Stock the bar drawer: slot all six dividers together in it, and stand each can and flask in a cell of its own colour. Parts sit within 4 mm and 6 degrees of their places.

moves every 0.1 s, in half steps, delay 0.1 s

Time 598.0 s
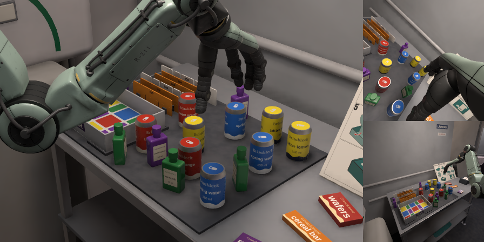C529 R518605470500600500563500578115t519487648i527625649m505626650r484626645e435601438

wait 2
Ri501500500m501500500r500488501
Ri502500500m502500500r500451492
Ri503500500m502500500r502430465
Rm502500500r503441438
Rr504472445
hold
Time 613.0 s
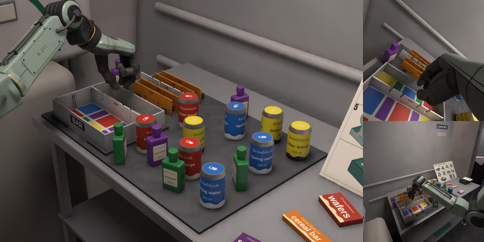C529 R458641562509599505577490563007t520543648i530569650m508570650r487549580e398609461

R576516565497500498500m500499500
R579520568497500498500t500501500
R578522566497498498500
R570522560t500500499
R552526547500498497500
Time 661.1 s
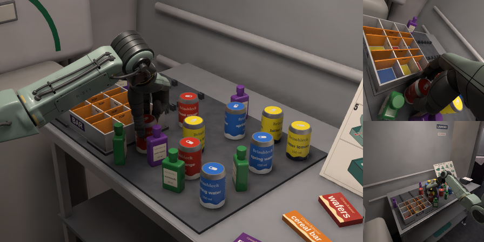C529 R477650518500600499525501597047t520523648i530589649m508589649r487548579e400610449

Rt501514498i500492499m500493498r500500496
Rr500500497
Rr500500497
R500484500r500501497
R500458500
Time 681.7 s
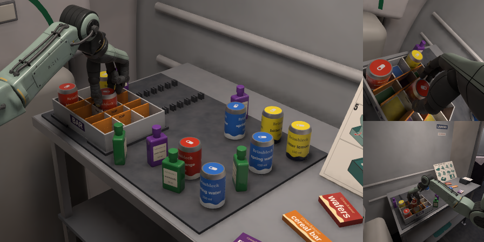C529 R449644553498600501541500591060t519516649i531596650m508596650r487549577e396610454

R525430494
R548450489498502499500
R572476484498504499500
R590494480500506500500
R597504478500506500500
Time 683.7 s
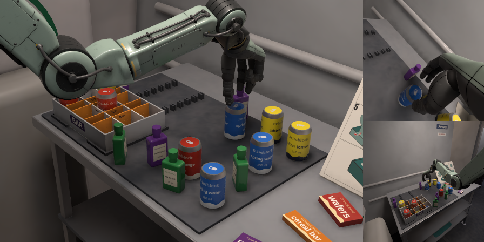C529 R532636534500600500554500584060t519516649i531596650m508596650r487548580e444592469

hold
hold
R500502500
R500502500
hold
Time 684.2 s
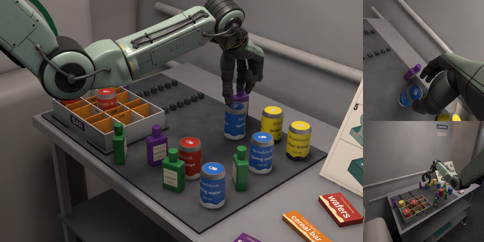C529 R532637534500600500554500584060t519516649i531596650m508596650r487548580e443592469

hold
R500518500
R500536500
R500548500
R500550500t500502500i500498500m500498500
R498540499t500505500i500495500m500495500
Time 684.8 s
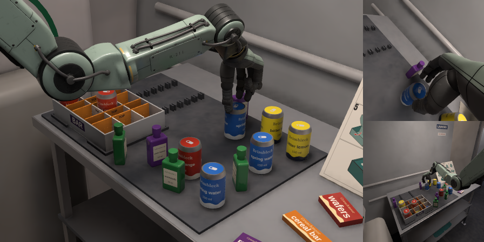C529 R532643534500600500554500584060t519516649i531596650m508596650r487548580e443592469

R498524499t500505500m500495500
R500510500t500505500i500495500m500495500
Rt500504500i500495500m500495500
Rt500504500i500495500m500495500
Rt500501500i499499500m500499500
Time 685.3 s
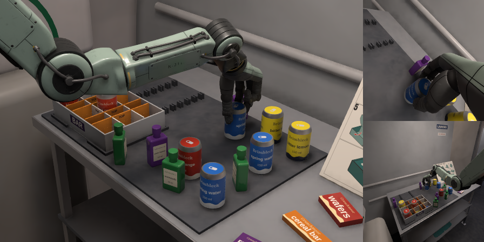C529 R532649534500600500554500584048t519522649i531588650m508588650r487548580e442593469

Rt500507499i499498499m500498499r500500499
Rt501513498i499495499m500495498r500500496
Rt501516497i499492499m500493498
Rr500500496
R500496500t501516497i499491499m500491498r500500497
R497476500r500500497
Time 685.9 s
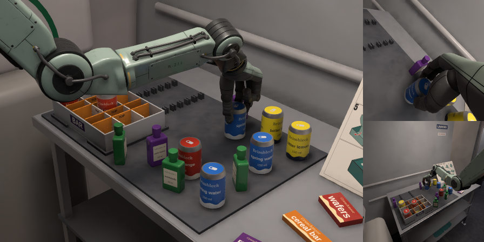C529 R532649534500600500554500584045t519524649i531588650m508588650r487548574e442593469

R491454498r500500497
R470448497r500501497
R444454495
R420466492r500501497
R404478490500502500500
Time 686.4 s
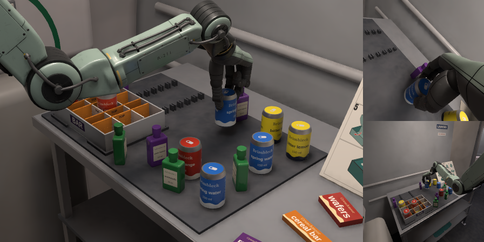C529 R521638533501600500554500584045t519524649i531588650m508588650r487549570e433598466

R398486488
R398486488r500502499
R400486490
R397488490
R397488490
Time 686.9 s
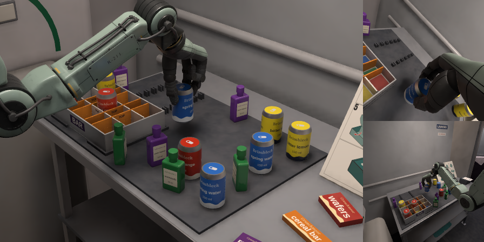C529 R493634530501600500555499584045t519524649i531588650m508588650r487551568e412607458

R397486490500502503500
R398486488
R397488490
R402490491499500502500
R407496490
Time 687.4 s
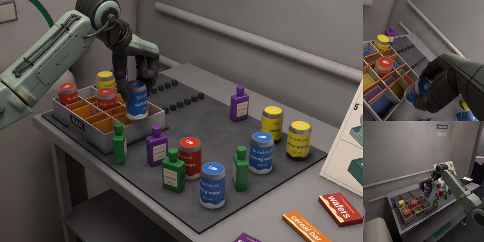C529 R468631527501600501556499583045t519524649i531588650m508588650r487551568e397611450

R426510492
R448520496
R474514498
hold
hold
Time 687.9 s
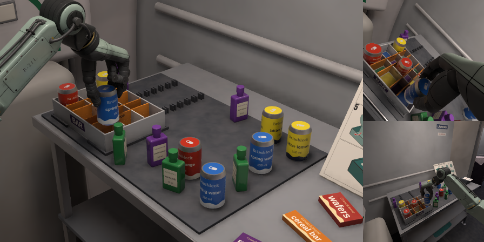C529 R453633525501600500556500583045t519524649i531588650m508588650r487551568e386611440

R500506500500500503500
R498512499
R498520499
R498528499
R498538499
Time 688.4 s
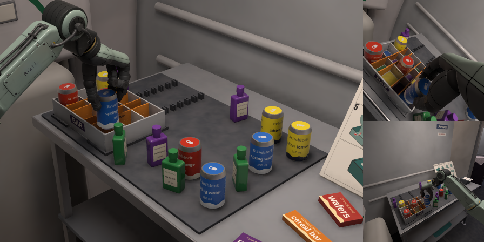C529 R453638525499600500556500583045t519524649i531588650m508588650r487551568e385611439

R500544500
R500540500
R501534498t501512498i500494499m500494498r500500499
R501524498t500504500i500498500m500498500r500500499
R498514499t500499500i500501500m500501500r500500501
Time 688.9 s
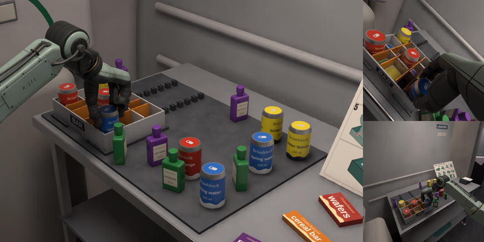C529 R453648525499600500556500583046t519523649i531588650m508588650r487551567e383611437

Rr500500501
Ri500501500m500501500
R500502500t500499500i500501500m500501500
Rt500497500i500503500m500503500
Rt500493500i500507500m500507500r500499503
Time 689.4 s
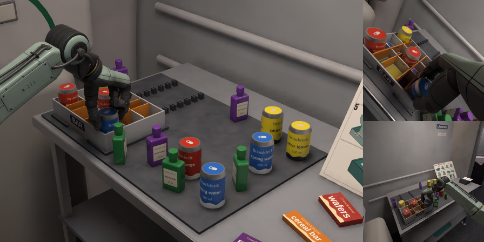C529 R453649525499600500556500583051t519521649i531590650m508590650r487551568e383610436

Rt501495500r500499506
Rt501498500m500503500r500499506
R500494500r500499506
R500468500r500498505
R503440500r500499504
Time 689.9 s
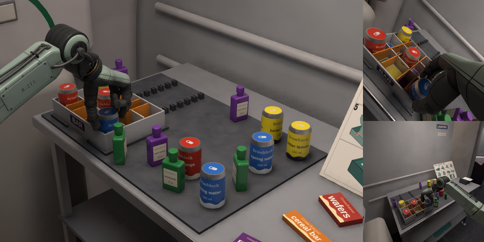C529 R453646525499600500556500583060t520516649i531596650m508596650r487549577e383611437

R515428496
R533432490
R562456481r500500501
R588482474
R600500470500498500500
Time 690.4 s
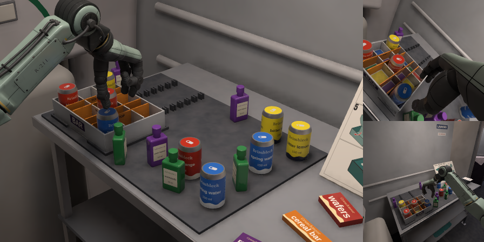C529 R466632521499600501556500583060t520517649i531596650m508596650r487549580e392611445

R604504468
R605506467
R605506464498498499500
R604506466
R605506467
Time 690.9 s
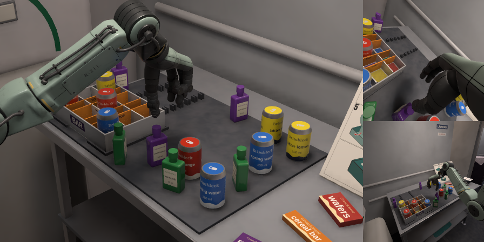C529 R492633513499600500554500584060t520517649i531596650m508596650r487549580e406609451

R605506467500500497500
R604506466500498497500
R603506467
R604504468
R603506467498500499500i500499500
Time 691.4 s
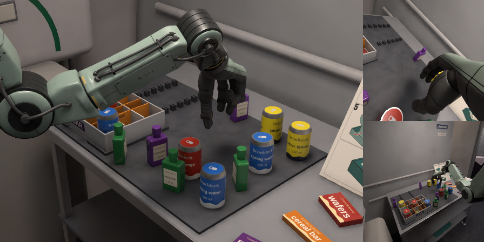C529 R524635502499600500553500585060t520517649i531596650m508596650r487549580e432601454

R600506468500498497500
R582504474
R559502482
R530500490
hold
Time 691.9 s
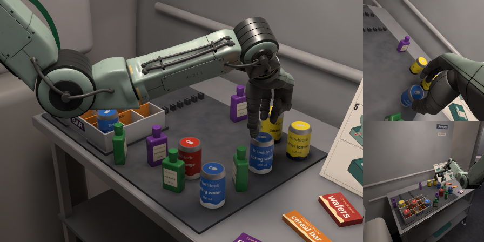C529 R544636496500600500552500585060t520517649i531595650m508596650r487549580e448592453

R499500502
hold
R499504502
R499518502
R499534502
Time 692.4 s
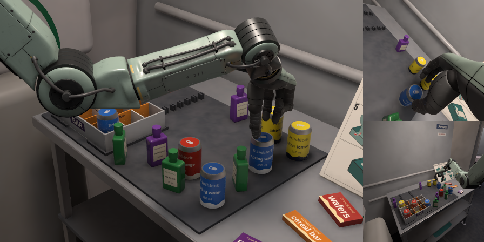C529 R544637496500600500552500585060t520517649i531595650m508596650r487549580e448592454

R499546502
R500550500t500502500i500497500m500498500
R500540500t500505500i500494500m500494500
R500524500
R500510500t500505500i500494500m500494500
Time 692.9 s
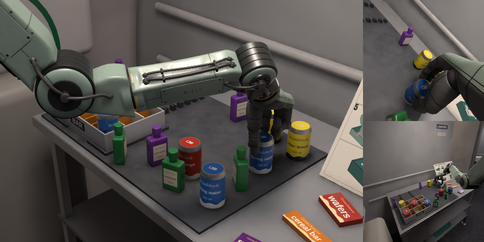C529 R544649496500600500552500585052t520520649i531590650m508591650r487549580e447593453

R497504500t500504500i500493500m500494500
Rt500499500i500493500m500494500
Rt500503499i499497499m500498499
Rt501510498i499496498m500498498r500500498
Rt501518497i499495498m500496498r500500496
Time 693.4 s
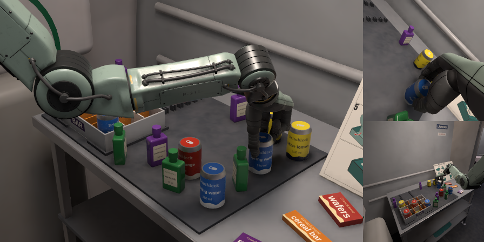C529 R543650496500600500552500585047t520521649i531586650m508587650r487549579e447593454

Rt501517497i499493498m500494498
Ri499491499r500500496
Rm500493499r500500497
Rr500500497
R500498500r500500497
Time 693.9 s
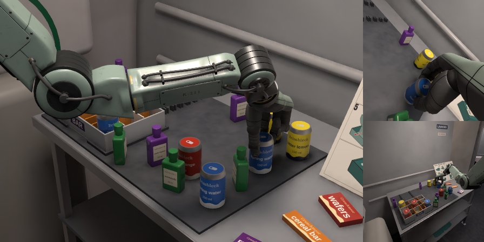C529 R543650496500600500552500585045t519523648i531587650m508587650r487549573e447593453

hold
R500498500m499493498r500501497
hold
Rr500501497
hold
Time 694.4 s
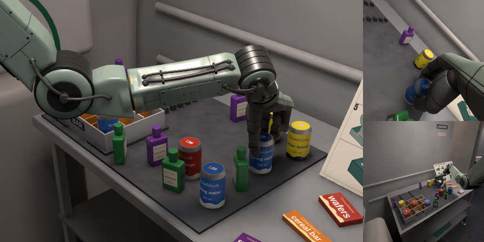C529 R543650496500600500552500585045t519523648i531587650m508587650r487550569e447593453

R500486500t502515498r499501498
R498462503
R483448512500496500500
R464448528499492502500
R443460545499488502500
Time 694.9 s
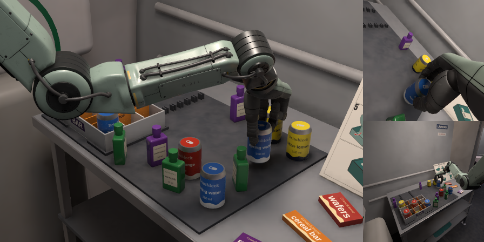C529 R541641498500600500550500586045t520522649i531587650m508587650r486551567e446593454

R428474558500486500500
R418484566500486500500
R418484566500484503500
R421484565500484503500
R419484567502484501500
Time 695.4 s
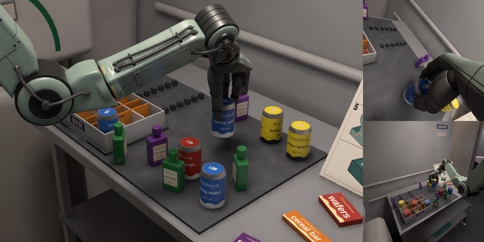C529 R518635517500600499537500593045t520523649i531587650m508587650r486551567e433600459

R418484566502484501500
R418484566500484500500
R418484566499484502500
R421484565500484503500
R419484564502484501500
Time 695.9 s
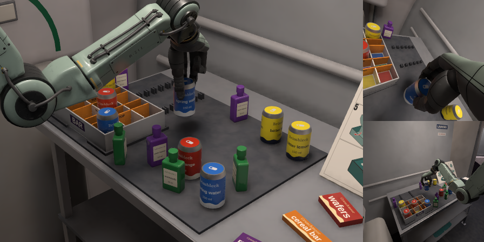C529 R496630535500600499522501597045t520523649i531587650m508587650r486551567e424603464

R418484566502484501500
R421484565502484501500
R419484564502484501500
R419484564502484501500
R419484564500484503500
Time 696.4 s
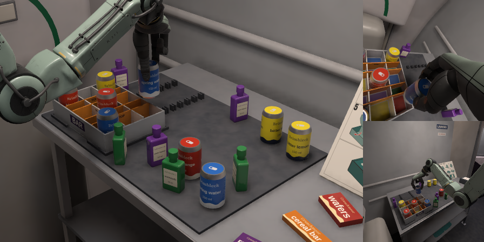C529 R473626553501600500507500600045t520523649i531587650m508587650r486551567e418604469

R429484557500486503500
R446488545500490500500
R467492527500494500500
hold
hold
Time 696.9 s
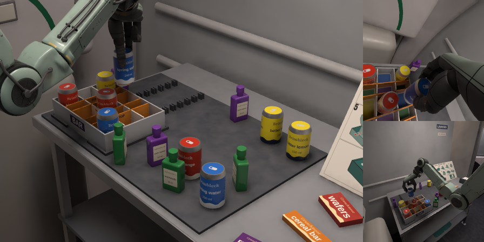C529 R460624563501600499499501600045t520523649i531587650m508587650r486551567e415603474

R501498498502500501500
Rt500515498i499491498m501493498r500501500
R500506500
R500518500502500501500
R500532500
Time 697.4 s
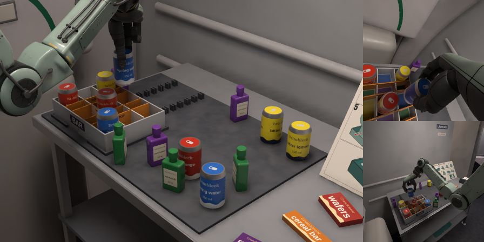C529 R460626563500600500499500600045t519522649i531586650m509587650r486552567e415603473

R501548498
R500552497
R498546499
R500540500t502516497
R500544500
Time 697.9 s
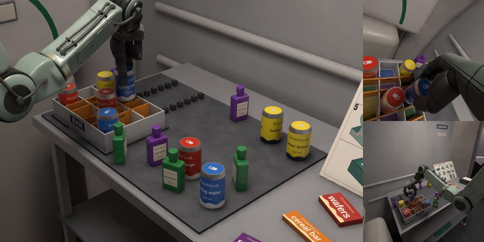C529 R460639563499600500499500600045t519522649i531586650m509587650r486552567e412605470

R498544499
R498538499
R500528500t501508499i499496499m500497499
R500518500t499500500i500499500m500499500
R500508500t500499500i500501500m500501500
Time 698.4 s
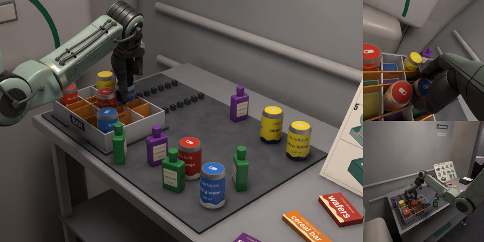C529 R460648563499600500499500600046t519521649i531587650m509587650r486552567e411606468

hold
Rt500499500i500501500m500501500
Ri500501500m500501500
Rt500495500i500505500m500506500r500500501
Rt500494500i499508500m500508500r500498505
Rt500496500r501497508
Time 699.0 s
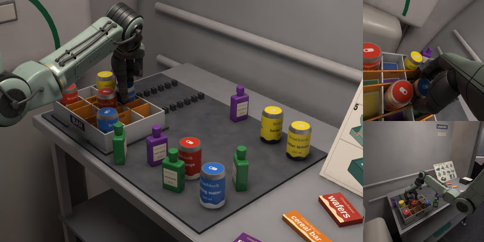C529 R460648563499600500499500600058t519516649i531592650m509593650r486551569e411606468

Rt501500500r501497508
R500484500t500502500i500501500r500499506
R500458500r500500504
R507436498r500500503
R518426493500502500500
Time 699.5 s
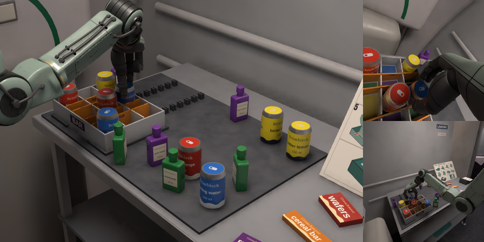C529 R461640563500600500499500600060t519517649i531596650m509596650r487548579e412605469

R538438486500508500500
R565466477499514502500
R583488470499518502500
R594500466500520500500
R599506465500520500500
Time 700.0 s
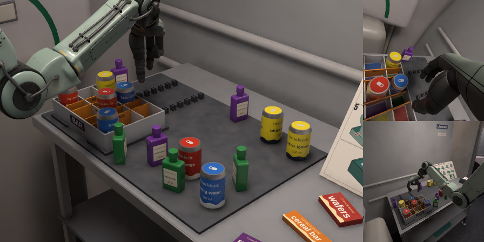C529 R476631557499600500510500599060t519517649i531596650m509596650r487548580e418603471

R598506464498520499500
R598506464500520497500
R598506464500520497500
R598506464498520499500
R598506464498520499500
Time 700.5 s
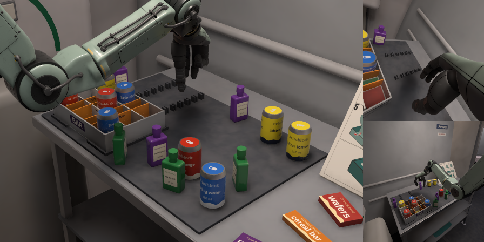C529 R507633546499600500531500595060t519517649i531596650m509596650r487548580e432598471

R598506464501520498500
R597504465501520498500
R597504465500520497500
R599506465500522497500
R598506464498522499500
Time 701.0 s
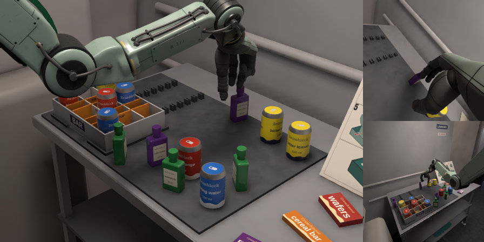C529 R534635536499600500549500587060t519517649i531596650m509596650r487548580e447589471

R597504465500520497500
R585504471500516497500
R565504477500514497500
R541502486500510497500
hold
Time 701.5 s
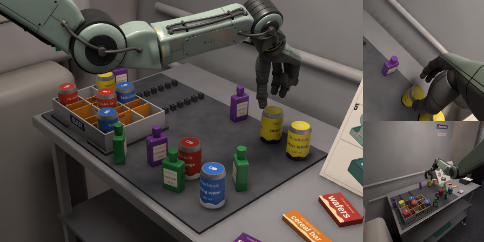C529 R554636528499600500561501579060t519517649i531596650m509596650r487548580e460578471

hold
hold
hold
R500500500
R500502500
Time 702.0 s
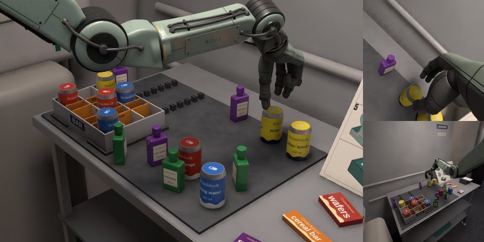C529 R554636528500600500561500579060t519517649i531596650m509596650r487548580e460578471

R500518500
R500534500
R500546500
R501550498t500502500i500498500m500498500
R500540500t500505500i500495500m500494500
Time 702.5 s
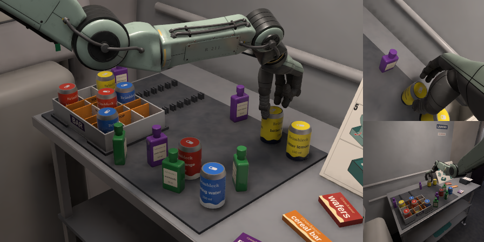C529 R555646528499600500561500579060t519517649i531596650m509596650r487548580e461577471

R500524500i500495500
Rt500504500i500494500m500494500
R498502499t500499500i500494500m500494500
Ri500494500m500494500
Rt500501500i500499500m500499500
